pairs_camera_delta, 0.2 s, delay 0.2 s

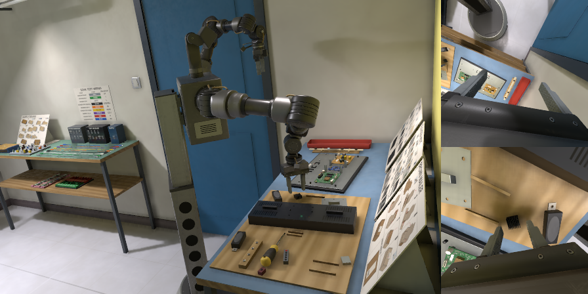R 332 182 1569, 15 94 30, -97 19 -13, 50. L 225 -422 2002, 14 94 30, 28 -33 90, 110. Base. Camera 738, -15 -94 -30

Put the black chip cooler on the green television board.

R: position x=+4 y=+14 z=+4 grip=-14 | L: position x=+0 y=+0 z=+0 | base forward=+0 left=+0 turn_left=+0.0
